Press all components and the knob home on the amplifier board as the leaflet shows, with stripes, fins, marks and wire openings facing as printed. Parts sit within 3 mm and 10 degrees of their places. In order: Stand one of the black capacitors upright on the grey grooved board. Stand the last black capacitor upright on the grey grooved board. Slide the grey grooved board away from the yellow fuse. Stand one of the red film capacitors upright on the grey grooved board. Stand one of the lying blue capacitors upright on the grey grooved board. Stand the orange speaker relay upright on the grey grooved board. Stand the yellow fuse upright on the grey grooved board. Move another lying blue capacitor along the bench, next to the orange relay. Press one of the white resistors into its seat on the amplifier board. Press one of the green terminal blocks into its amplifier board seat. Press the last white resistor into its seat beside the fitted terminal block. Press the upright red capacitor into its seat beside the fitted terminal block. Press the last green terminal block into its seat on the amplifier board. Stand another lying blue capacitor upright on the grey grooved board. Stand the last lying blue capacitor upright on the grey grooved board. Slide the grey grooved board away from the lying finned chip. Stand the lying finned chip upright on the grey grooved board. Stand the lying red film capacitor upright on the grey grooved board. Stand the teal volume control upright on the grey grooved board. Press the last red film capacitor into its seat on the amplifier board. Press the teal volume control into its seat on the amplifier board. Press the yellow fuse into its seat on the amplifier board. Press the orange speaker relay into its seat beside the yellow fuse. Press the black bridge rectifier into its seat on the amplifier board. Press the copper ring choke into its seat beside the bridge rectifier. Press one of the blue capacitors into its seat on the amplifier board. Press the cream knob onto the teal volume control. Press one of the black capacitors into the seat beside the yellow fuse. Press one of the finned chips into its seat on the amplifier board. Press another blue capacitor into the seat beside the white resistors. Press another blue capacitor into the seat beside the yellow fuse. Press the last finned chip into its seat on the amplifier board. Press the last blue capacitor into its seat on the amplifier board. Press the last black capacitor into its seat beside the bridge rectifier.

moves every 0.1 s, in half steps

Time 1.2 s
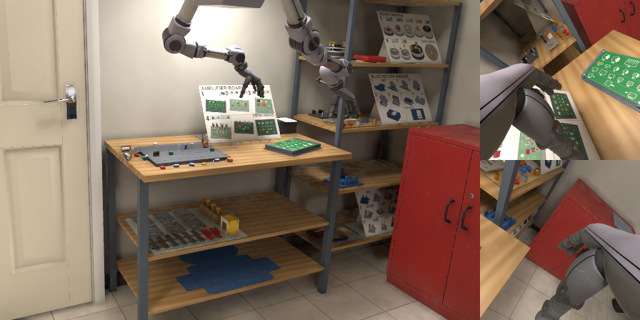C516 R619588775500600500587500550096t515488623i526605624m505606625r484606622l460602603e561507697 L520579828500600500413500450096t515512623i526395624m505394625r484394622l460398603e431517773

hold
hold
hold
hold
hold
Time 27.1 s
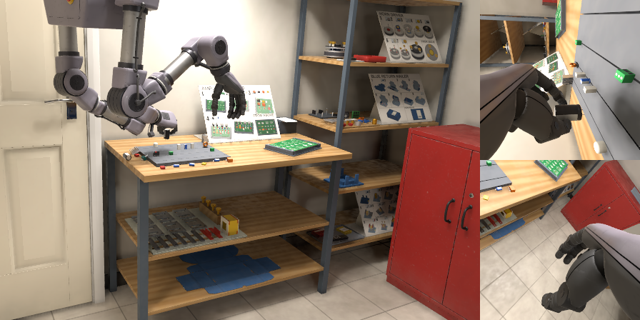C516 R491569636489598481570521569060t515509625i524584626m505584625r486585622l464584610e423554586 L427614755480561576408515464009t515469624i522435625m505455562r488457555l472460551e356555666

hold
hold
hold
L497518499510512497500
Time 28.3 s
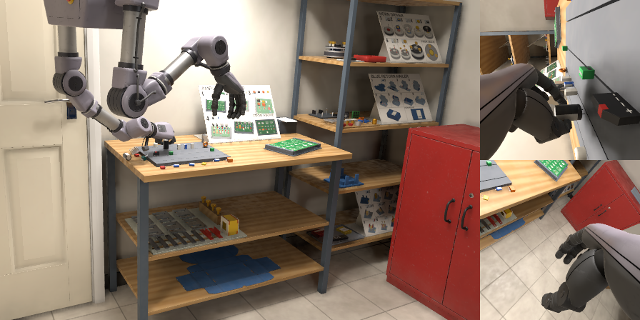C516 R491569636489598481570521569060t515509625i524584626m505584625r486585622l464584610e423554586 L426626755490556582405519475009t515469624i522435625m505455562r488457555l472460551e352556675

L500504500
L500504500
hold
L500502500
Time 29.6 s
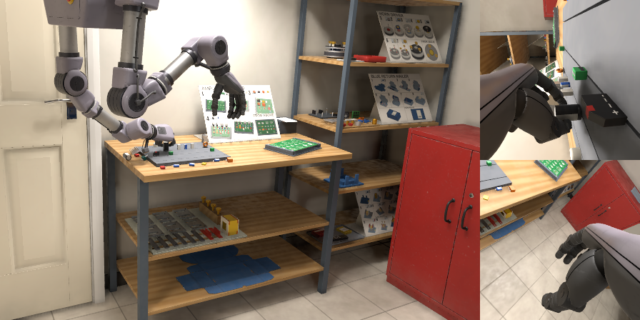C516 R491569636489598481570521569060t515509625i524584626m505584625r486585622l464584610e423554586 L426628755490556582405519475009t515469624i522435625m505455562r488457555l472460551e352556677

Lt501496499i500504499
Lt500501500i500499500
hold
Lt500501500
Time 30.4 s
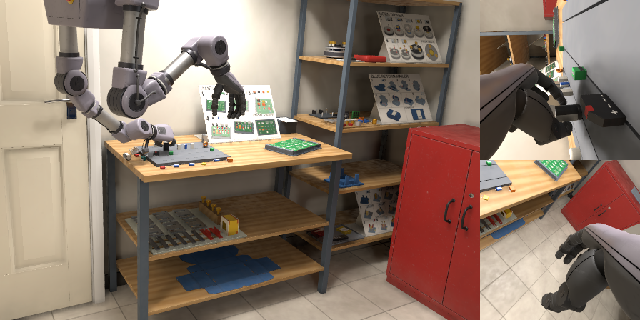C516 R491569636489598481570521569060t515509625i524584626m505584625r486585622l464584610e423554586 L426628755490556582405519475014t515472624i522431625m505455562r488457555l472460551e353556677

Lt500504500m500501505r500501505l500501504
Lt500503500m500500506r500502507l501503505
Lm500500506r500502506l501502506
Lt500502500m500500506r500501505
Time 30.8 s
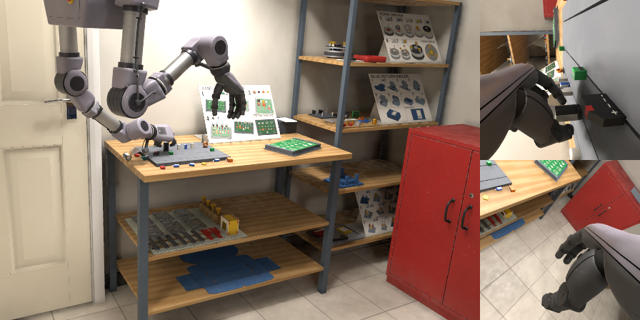C516 R491569636489598481570521569060t515509625i524584626m505584625r486585622l464584610e423554586 L426628755490556582405519475020t515477624i523429625m505455569r489460562l473463556e353556677

Lm500501505l500500503
Lr500500502
L500496500
L500484496i500500501m500500501r500500501
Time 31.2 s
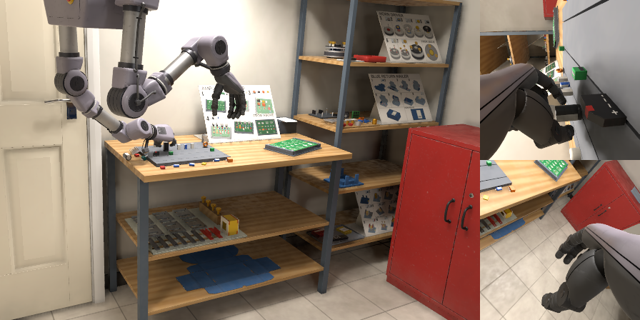C516 R491569636489598481570521569060t515509625i524584626m505584625r486585622l464584610e423554586 L426628755490556582405519475021t515478624i523429625m505456574r489460565l473463559e352556677

L498466489
L498446485t500497500i500501500
L498434485t500500501
L497438490502500499500
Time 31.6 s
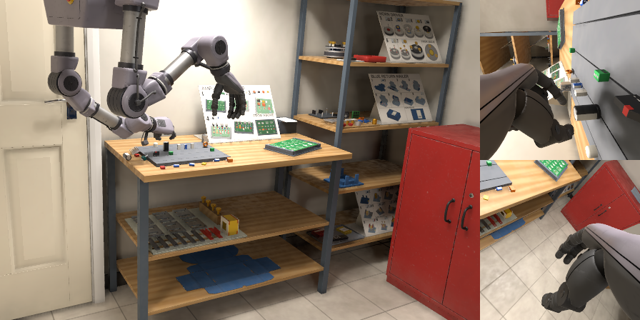C516 R491569636489598481570521569060t515509625i524584626m505584625r486585622l464584610e424554586 L426618753490557582405519475019t515477624i523430625m505456574r489460566l473463559e349555669

L491454496502498499500t500501500
L466468502500490500500
L437478500499482498500
L400496497499474498500
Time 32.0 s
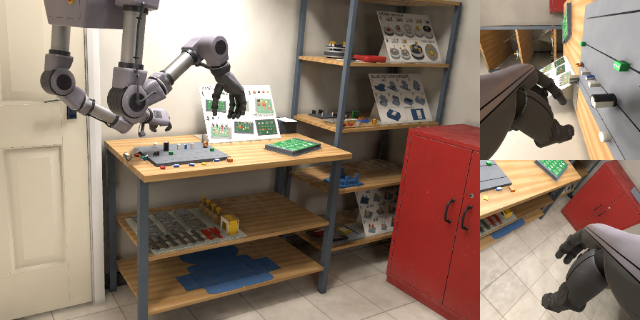C516 R491569636489598482570521569060t515509625i524584626m505584625r486585622l464584610e424554586 L419610752485557581407520469020t515478624i523430625m505456574r489460566l473463559e345554662

L376512495499466498500
L360518492498462501500
L356516488498460501500
L354510482499460503500
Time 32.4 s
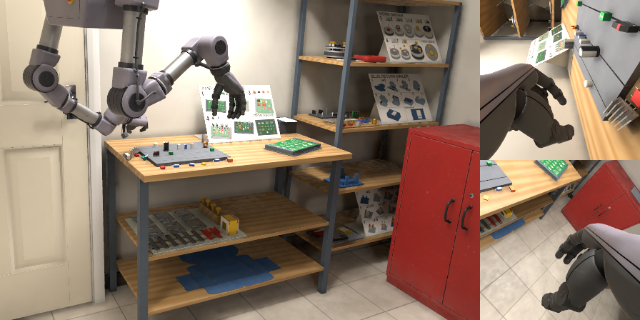C516 R491569636489598482570521569060t515509625i524584626m505584625r486585622l464584610e424554586 L395613750469559575416520450020t515478624i523430625m505456574r489460566l473463559e332550656

L352508479499460505500
L362506475499462505500
L371502475500464504500
L395498476501472506500
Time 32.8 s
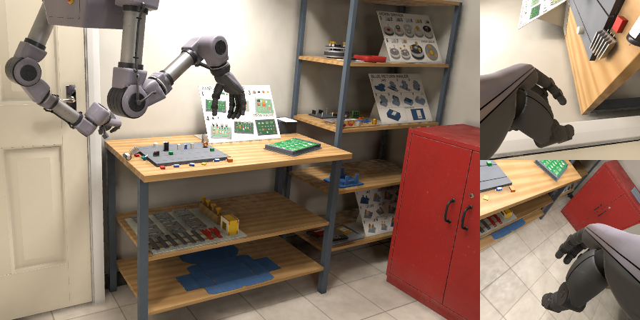C516 R491569636489598482570521569060t515509625i524584626m505584625r486585622l464584610e424554586 L362614744447559561434517427020t515478624i523430625m505456574r489460566l473463559e320545651

L422498482501478506500
L462500490
L487500498
hold
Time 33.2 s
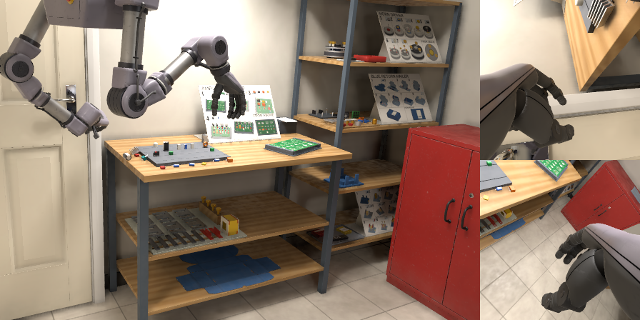C516 R491569636489598481570521569060t515509625i524584626m505584625r486585622l464584610e424554586 L351614741440557556441516421020t515478624i523430625m505456574r489460566l473463559e316542650

L500500500
B500499499
B499492490
B497479473
B494465455
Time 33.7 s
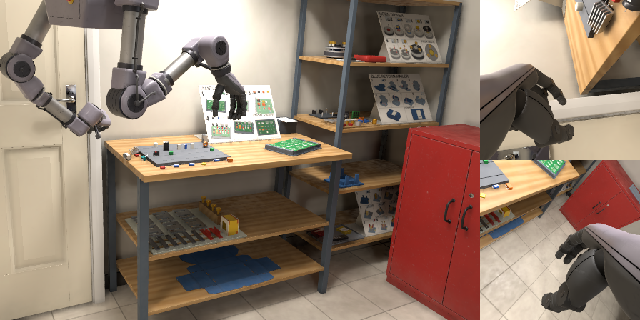C516 R493569630488598482572521567060t515509625i524584626m505584625r486585622l464584610e424554582 L356613740442557558438516423020t515478624i523430625m505456574r489460566l473463559e319542649

B491455443
B490451437
B490454440
B492462450
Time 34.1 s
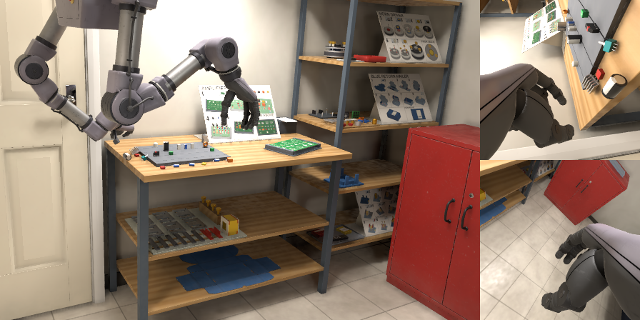C516 R501569595486598484582521553060t515509625i524584626m505584625r486585622l464584610e425554559 L386614725453557567426516434020t515478624i523430625m505456574r489460566l473463559e333542643

B495475468
B498490486
L497498507500500500500
hold
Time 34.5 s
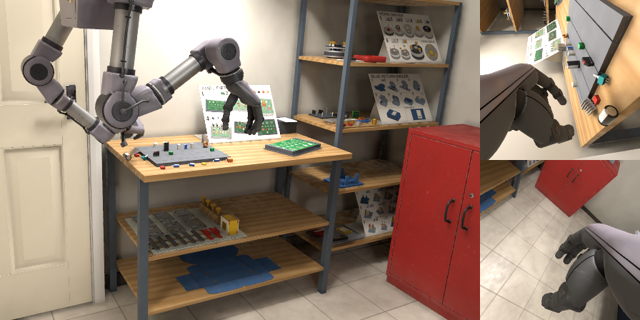C516 R503569582485598485585521548060t515509625i524584626m505584625r486585622l464584610e424554551 L395614719457557570422516439020t515478624i523430625m505456574r489460566l473463559e338542641

L500500500
hold
hold
L500502500
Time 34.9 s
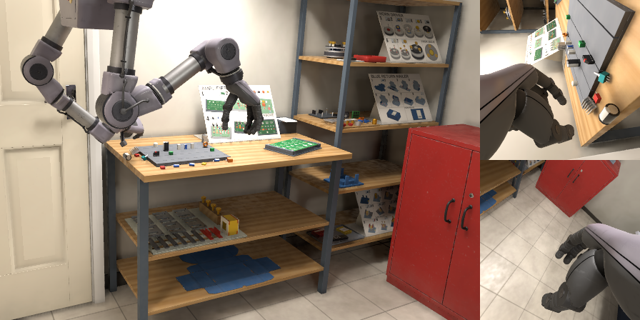C516 R502569583485598485585521548060t515509625i524584626m505584625r486585622l464584610e424554552 L394614720456557569423515439020t515478624i523430625m505456574r489460566l473463559e337542641

L500514500
L502530499
L502544499
L502550499
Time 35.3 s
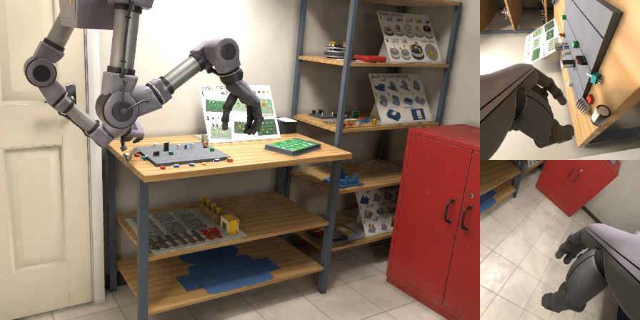C516 R502569583485598485585521548060t515509625i524584626m505584625r486585622l464584610e424554552 L394619720456557570423516439020t515478624i523430625m505456574r489460566l473463559e340544643

L502544499
L500530500
L500516500
hold
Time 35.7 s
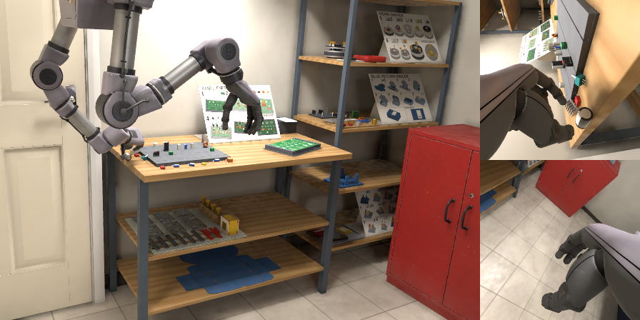C516 R502569583485598485585521548060t515509625i524584626m505584625r486585622l464584610e424554552 L395626720456557570423516439020t515478624i523430625m505456574r489460566l473463559e343546645

hold
hold
L491514517t500502500i500498500
L484530533498502501500
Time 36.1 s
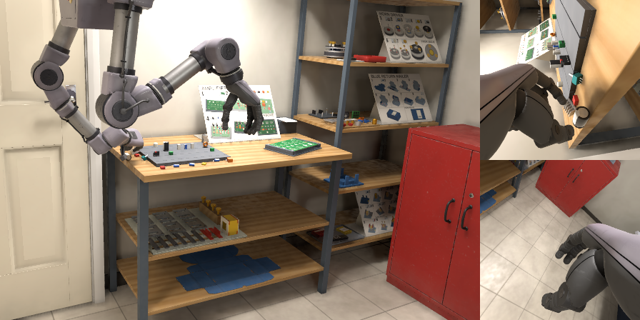C516 R502569583485598485585521548060t515509625i524584626m505584625r486585622l464584610e424554552 L393628722456557569423515439021t515479624i523429625m505456574r489460566l473463559e344547646

L485534534
L492530521
L497526507
L499518503
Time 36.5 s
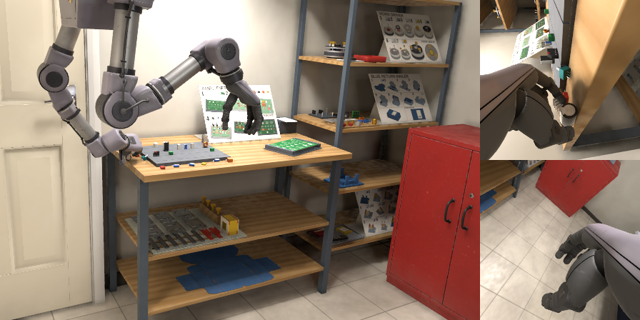C516 R502569583485598485585521548060t515509625i524584626m505584625r486585622l464584610e424554552 L392634726457557570422515439023t515480624i523428625m505456574r489460566l473463559e346548652

L500510500
L500506500
hold
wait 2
Lt500496500i500502500
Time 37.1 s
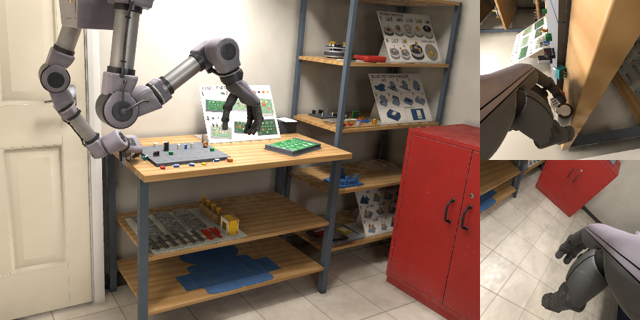C516 R502569583485598485585521548060t515509625i524584626m505584625r486585622l464584610e424554552 L392635726457558569422515439023t515480624i523428625m505456574r489460566l473463559e347549653

Lt500495500i500504500
Lt500495500
Lt500496500i500504500
Lt500496500i500504500
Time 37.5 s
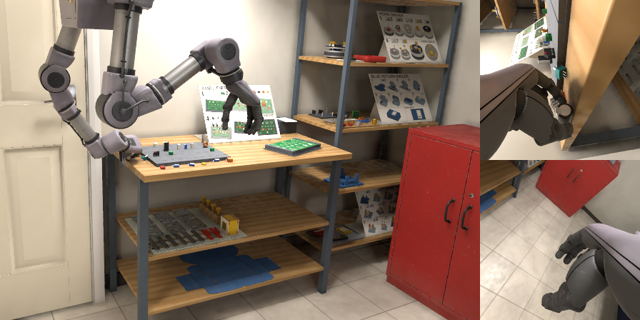C516 R502569583485598485585521548060t515509625i524584626m505584625r486585622l464584610e424554552 L392635726457558569422515439015t515474624i522432625m505456574r489460566l473463559e347549653

Lt500496500i500504500
Lt500496500i500504500
Lt500499500i500499500
Lt501495499i500505499m500500499r500500499
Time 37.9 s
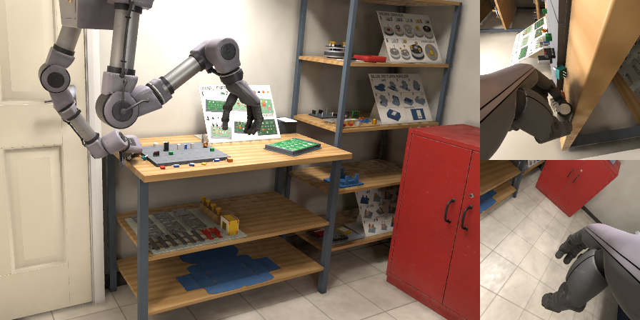C516 R502569583485598485585521548060t515509625i524584626m505584625r486585622l464584610e424554552 L392635726457558569422515439011t515471625i522435626m505456574r489460566l473463559e347549653

Lt501489496i499512496m500500497r500500497l500500498
Lt502484495i499517494
Lm500500497r500500497l500500497
Lm500500497r500500497
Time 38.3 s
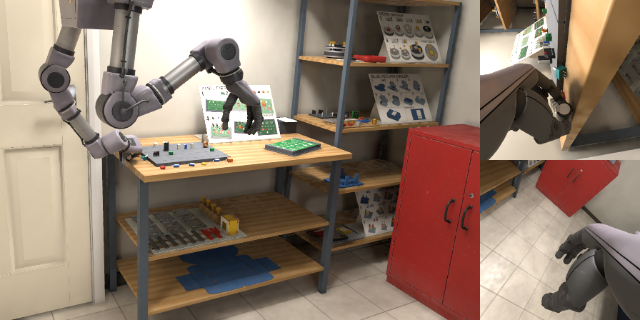C516 R502569583485598485585521548060t515509625i524584626m505584625r486585622l464584610e424554552 L392635726457558569422515439008t514470624i522436625m505456571r489460563l473463557e347549653

Lt503485496m500500497l500500498
Lm500500497r500500497l500500498
Lm500500497l500500498
Lm500500497r500499497l500499498
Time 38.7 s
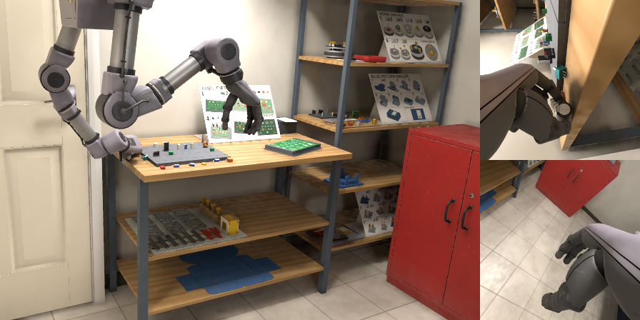C516 R502569583485598485585521548060t515509625i524584626m505584625r486585622l464584610e424554552 L392635726457558569422515439008t514470624i522436625m505456567r489460559l473463554e347549653

L500496500
L500488500m500500497r500499498l500499498
L500478500
L500468500
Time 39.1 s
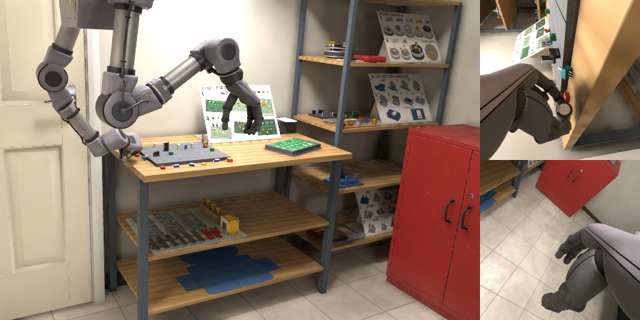C516 R502569583485598485585521548060t515509625i524584626m505584625r486585622l464584610e424554552 L392632726457558569422515439008t514470624i522436625m505456564r488459557l473461552e345548652

L504456502501498497500m500499499r500499499l500499499
L510442508499494491500
L522442517498486480500
L537454527495478468500
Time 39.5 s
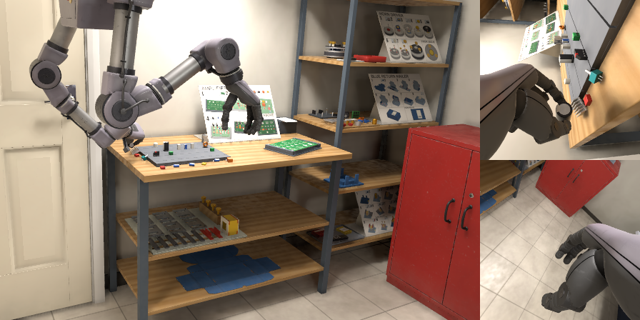C516 R502569583485598485585521548060t515509625i524584626m505584625r486585622l464584610e424554552 L395621728458563566428521434009t514470624i522436625m505455563r488458556l472461551e341546649

L555466537491468454500
L569470545489460442500
L582470551488454433500
L588472550487452431500
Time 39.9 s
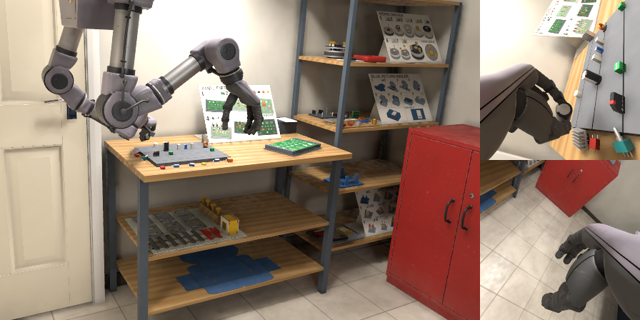C516 R502569583485598485585521548060t515509625i524584626m505584625r486585622l464584610e424554552 L410616737474583550464539415009t514470624i522436625m505455563r488458556l472461551e350550653

L594474549485450428500
L598476547484450426500t504484495r500499500l500499500
L598478544481452430500
L602480542480450428500
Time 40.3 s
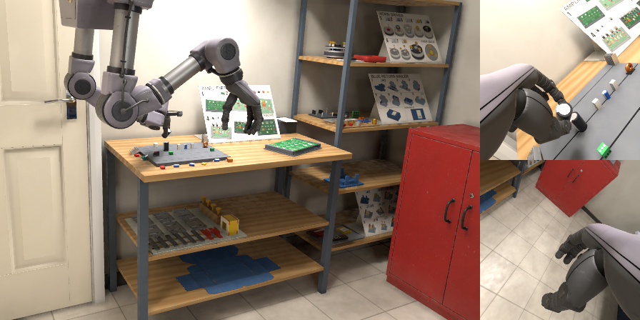C516 R502569583485598485585521548060t515509625i524584626m505584625r486585622l464584610e424554552 L431612747506594535517533407009t514470624i522436625m505455563r488457556l472460551e366555660

L604482538480452431500
L604484534478454432500
L594488528479460441500
L579494523482466450500
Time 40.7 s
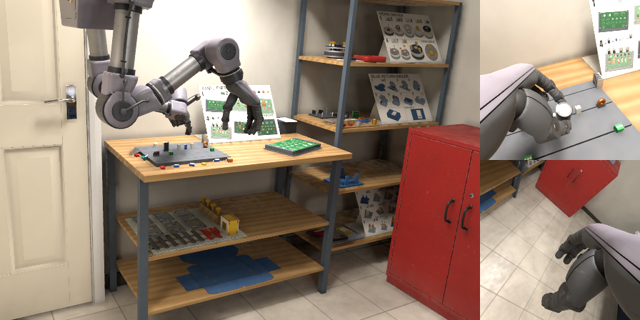C516 R502569583485598485585521548060t515509625i524584626m505584625r486585622l464584610e424554552 L453609754539587529555503416009t514470624i522436625m505455563r488457556l472460551e383555667

L558508515486476464500
L538526510491484477500
L518536503496492489500
L507534500
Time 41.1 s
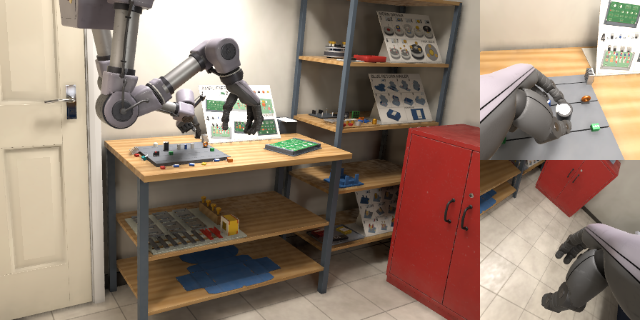C516 R502569583485598485585521548060t515509625i524584626m505584625r486585622l464584610e424554552 L460614756550582529563489423009t514470624i522436625m505455563r488457556l472460551e391554671

L502522499
hold
hold
L498500501
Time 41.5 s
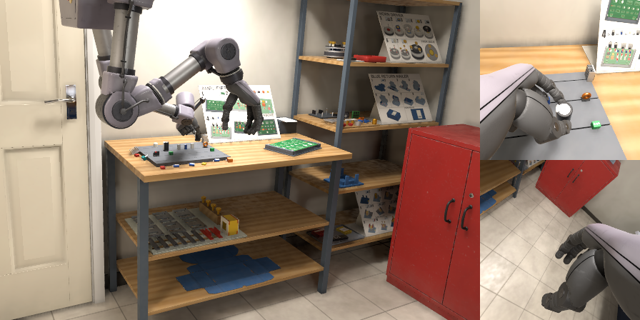C516 R502569583485598485585521548060t515509625i524584626m505584625r486585622l464584610e424554552 L460616756550582529563489423009t514470624i522436625m505455563r488457556l472460551e392554671

hold
hold
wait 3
L503520498499476498500
L507538496497456499500
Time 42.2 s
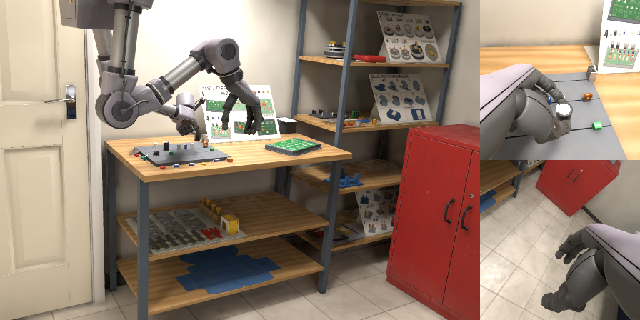C516 R502569583485598485585521548060t515509625i524584626m505584625r486585622l464584610e424554552 L460616756549582530564489424009t514470624i522436625m505455563r488457556l472460551e394554672

L509542495499464498500
L503536498
L496530500
L500522500
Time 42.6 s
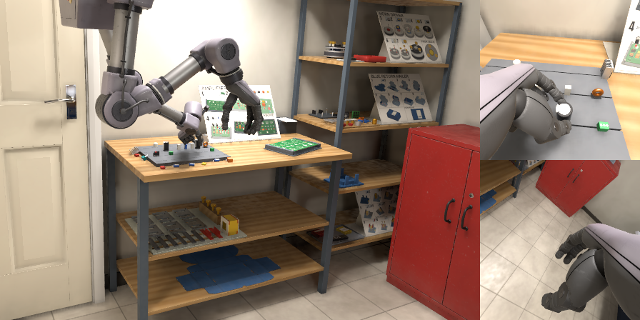C516 R502569583485598485585521548060t515509625i524584626m505584625r486585622l464584610e424554552 L461625755543582539578488438009t514470624i522436625m505455563r488457556l472460551e403551674

L503512501
L500506500
L498504501t505484496i499516495
hold
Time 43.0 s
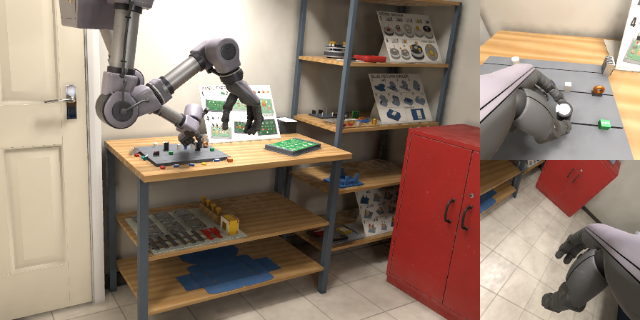C516 R502569583485598485585521548060t515509625i524584626m505584625r486585622l464584610e424554552 L461627756543582539578488438009t515470624i522436625m505455563r488457556l472460551e404551675

L500504500
hold
L500504500
hold
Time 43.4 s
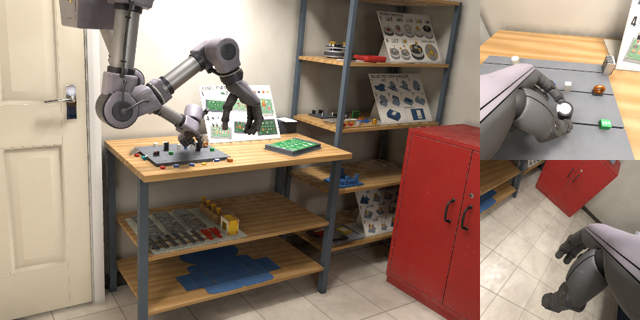C516 R502569583485598485585521548060t515509625i524584626m505584625r486585622l464584610e424554552 L461628756543582539578488438009t516470624i522436625m505455563r488457556l472460551e404551675

hold
Lt502484495
hold
hold
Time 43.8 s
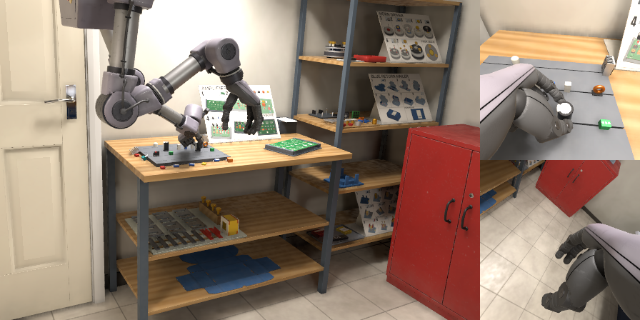C516 R502569583485598485585521548060t515509625i524584626m505584625r486585622l464584610e424554552 L461628756543582539578488438009t516470624i522436625m505455563r488457556l472460551e405551675

L499504498
L499506498
L499508498
hold
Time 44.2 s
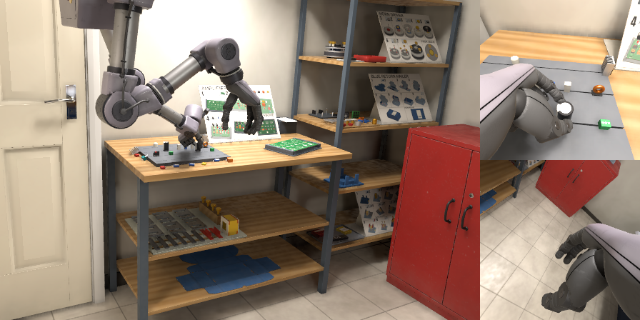C516 R502569583485598485585521548060t515509625i524584626m505584625r486585622l464584610e424554552 L461628756543581539578488438009t516470624i522436625m505455563r488457556l472460551e405551675

L499508498498500501500
Lt501485495
hold
hold
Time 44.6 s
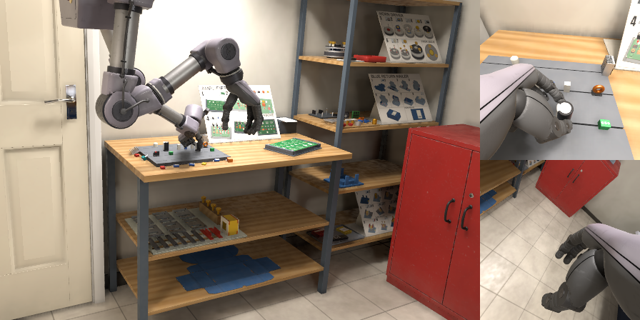C516 R502569583485598485585521548060t515509625i524584626m505584625r486585622l464584610e424554552 L461628756543582539578488438009t516470624i522436625m505455563r488457556l472460551e405551676

L498504497
L498500497
L498496497
L499494498
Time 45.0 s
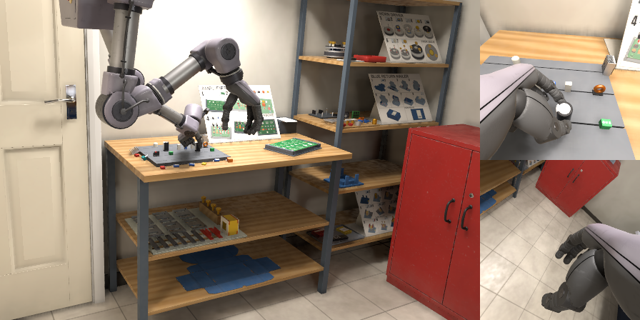C516 R502569583485598485585521548060t515509625i524584626m505584625r486585622l464584610e424554552 L461627755543582538578488438009t514469624i522436625m505455563r488457556l472460551e404551675

L498496497508506498500
L497502495515512498500
L496508493
L501506497
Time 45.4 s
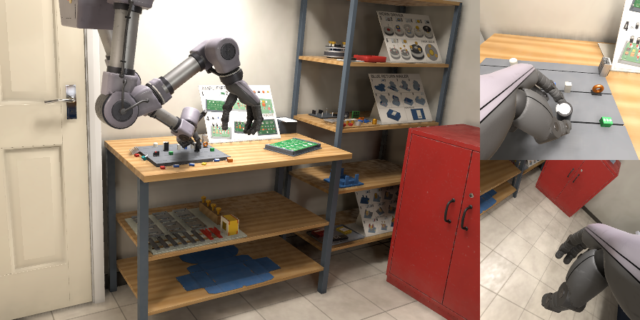C516 R502569583485598485585521548060t515509625i524584626m505584625r486585622l464584610e424554552 L460628755545579541574492434009t514469624i522436625m505455563r488457556l472460551e402552674

L503504501
L500504500
L497504499
L500504500
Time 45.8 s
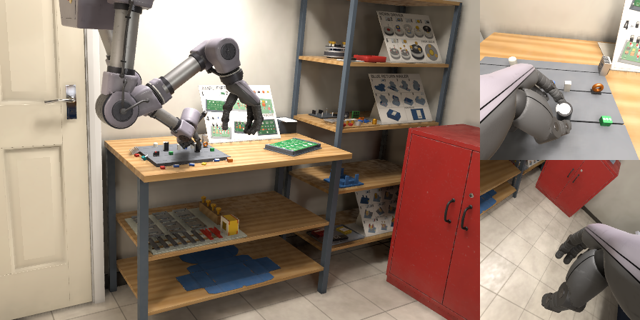C516 R502569583485598485585521548060t515509625i524584626m505584625r486585622l464584610e424554552 L461629755546579541574492434009t514469624i522436625m505455563r488457556l472460551e402552674

L500504500
L500504500
hold
hold
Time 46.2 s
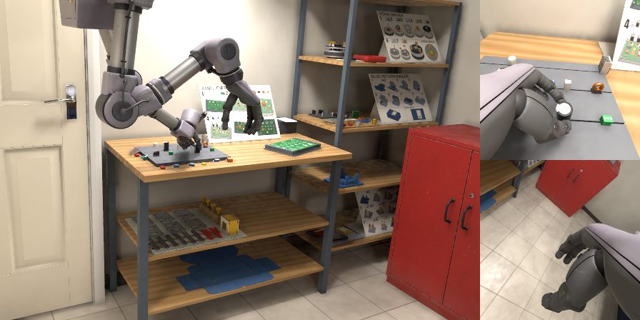C516 R502569583485598485585521548060t515509625i524584626m505584625r486585622l464584610e424554552 L461629755546579541574492434009t514469624i522436625m505455563r488457556l472460551e403551674

hold
L500502500
L500504500
L500504500
hold
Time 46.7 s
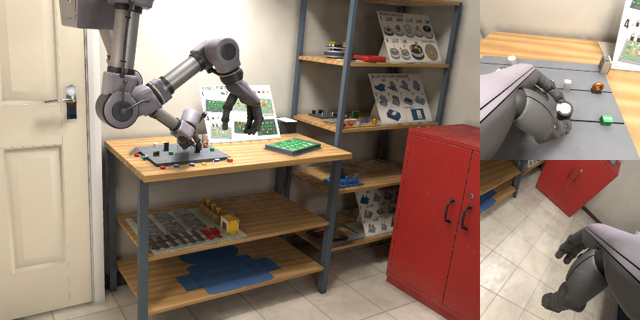C516 R502569583485598485585521548060t515509625i524584626m505584625r486585622l464584610e424554552 L461629755546579541574492434009t515469624i522436625m505455563r488457556l472460551e403551674

L499504498
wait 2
L500504500
L500502500t502489497i499512496
Lt501496499i500504499
Lt500501500i500499500
hold
Lt500501500i500499500
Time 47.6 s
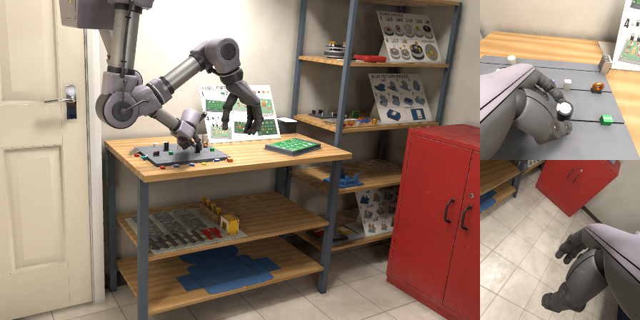C516 R502569583485598485585521548060t515509625i524584626m505584625r486585622l464584610e424554552 L461630755546579541574492434011t515471624i522434626m505455563r488457556l472460551e403551675

hold
Lt500503500i500498500
Lt500507500i500494500m500501503r500501503l500501502
Lt500506500m500501506r500502506l500501504
Li500497500m500500506r500503507l500501504
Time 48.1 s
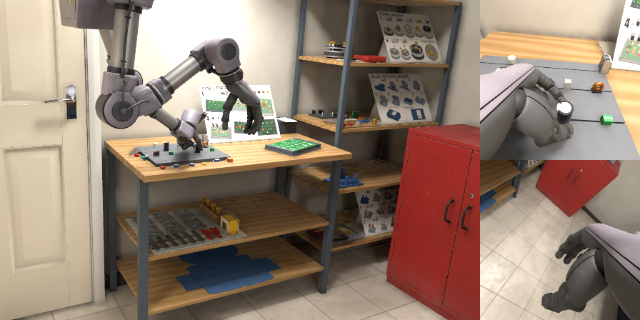C516 R502569583485598485585521548060t515509625i524584626m505584625r486585622l464584610e424554552 L461630755546579541574492434019t515477624i523429626m505456566r488458559l472461553e403551675

Lm500500506r500502506l500501505
Lm500500505r500501504l500501504
Lm500501504l500501503
Ll500501502
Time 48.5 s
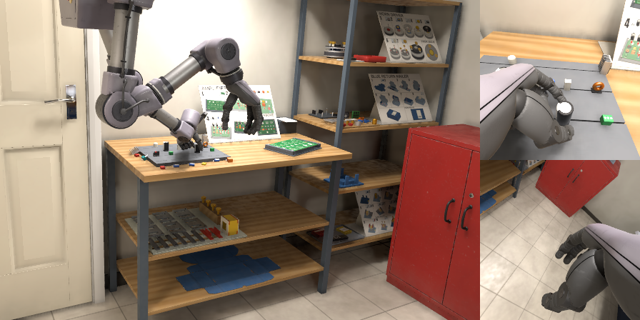C516 R502569583485598485585521548060t515509625i524584626m505584625r486585622l464584610e424554552 L461630755546579541574492434020t515478624i523429626m505457573r489460565l473462559e403551675

Lr500500501
L497498499m500500501
L494488494
L487476487
L482460481
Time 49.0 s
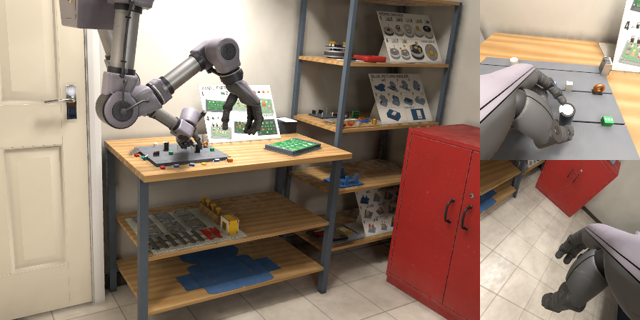C516 R502569583485598485585521548060t515509625i524584626m505584625r486585622l464584610e424554552 L459627754546579541574492434020t515478624i523429626m505457574r489460566l473462559e400553672

L479448480
L487446487
L497454495
L500472500
